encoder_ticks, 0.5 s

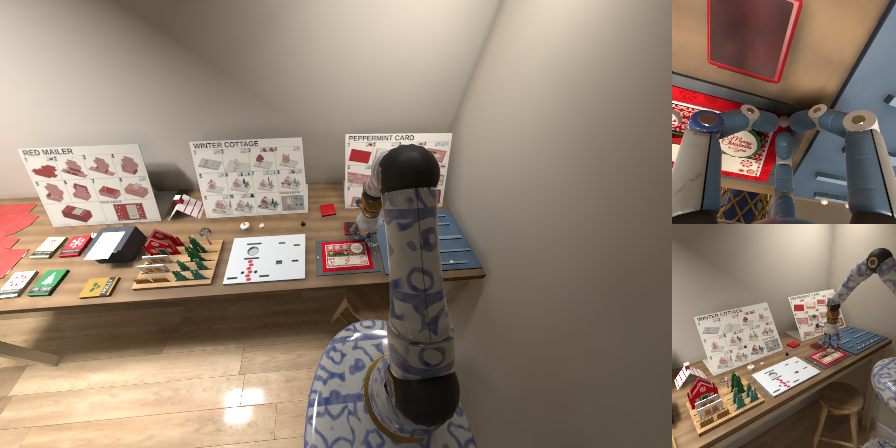R joints -2 41 -6 100 6 39 96, 542 -16 16, 1 0 -100, -23 -97 -1, 14, tips 0 -15 133, 13 7 133, -13 8 133. Torso joints 505. Base. Head -5 49. Camera 18 144 726, 65 -6 -76, -9 -100 0
2022,2516,1983,3185,2122,2490,3143,14,0,-15,133,13,7,133,-13,8,133,505,0,0,2048,1992,2607

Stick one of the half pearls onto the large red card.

2020,2519,1982,3184,2123,2489,3144,0,0,-6,133,6,4,132,-5,4,133,505,0,0,2048,1992,2607
